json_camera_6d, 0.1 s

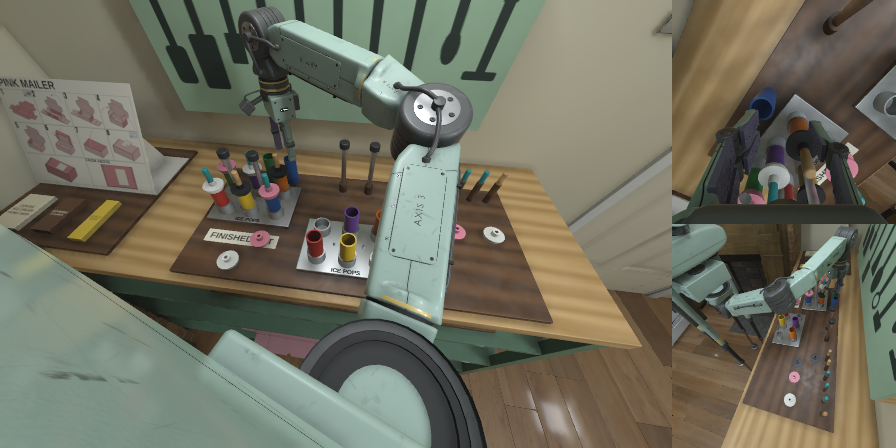R -134 -207 614, 0 62 78, 47 69 -55, 57. Base. Head 26 52. Camera 514, 0 -62 -79
{"arm": {"position": [-0.134, -0.207, 0.614], "rotation": [0.883, -0.369, 0.291, 0.470, 0.688, -0.552], "gripper": 0.057}, "base": [0.000, 0.000, 0.000], "head": [0.454, 0.907]}

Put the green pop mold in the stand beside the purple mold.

{"arm": {"position": [-0.179, -0.228, 0.637], "rotation": [0.899, -0.346, 0.269, 0.439, 0.705, -0.557], "gripper": 0.057}, "base": [0.000, 0.000, 0.000], "head": [0.453, 0.907]}
